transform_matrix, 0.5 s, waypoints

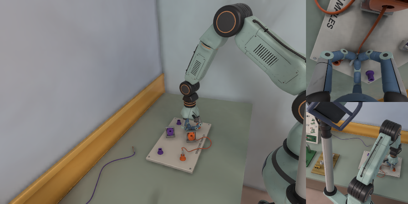R 455 47 815, 1 -1 -100, 85 53 0, 7, tips 0 -13 132, 9 7 131, -9 7 131. Base. Camera -137 689 1460, 72 -51 -47, -62 -78 -10
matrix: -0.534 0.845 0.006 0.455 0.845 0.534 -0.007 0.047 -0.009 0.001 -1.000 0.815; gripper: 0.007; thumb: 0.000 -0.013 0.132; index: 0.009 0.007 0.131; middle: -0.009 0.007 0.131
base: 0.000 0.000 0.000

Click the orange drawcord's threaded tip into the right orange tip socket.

matrix: -0.535 0.845 0.006 0.455 0.845 0.535 -0.008 0.047 -0.010 0.001 -1.000 0.815; gripper: 0.019; thumb: 0.000 -0.018 0.132; index: 0.015 0.009 0.132; middle: -0.015 0.009 0.132
